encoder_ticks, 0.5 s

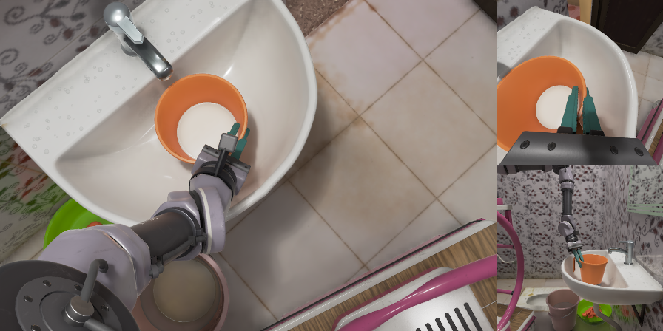R joints 62 78 -18 106 -133 36 17, 188 -672 702, -51 -49 -70, -61 78 -10, 7. Camera 257 -504 1547, -7 -13 -99, -90 45 0
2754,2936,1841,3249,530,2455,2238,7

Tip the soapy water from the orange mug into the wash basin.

2632,3003,1672,3199,790,2323,1890,0
